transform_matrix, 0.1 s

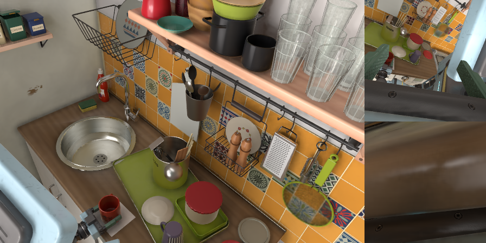R 435 -299 43, 36 -93 11, 93 36 1, 83. L 284 114 578, 13 -96 -24, -92 -20 32, 110. Camera -282 -286 1148, 70 -28 -66, -32 -95 7
right matrix: 0.051 0.933 0.357 0.435 -0.094 0.360 -0.928 -0.299 -0.994 0.014 0.106 0.043; gripper: 0.083
left matrix: 0.357 -0.925 0.129 0.284 -0.178 -0.203 -0.963 0.114 0.917 0.321 -0.237 0.578; gripper: 0.110

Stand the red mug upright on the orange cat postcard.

right matrix: 0.043 0.933 0.358 0.435 -0.084 0.360 -0.929 -0.299 -0.996 0.010 0.094 0.039; gripper: 0.110
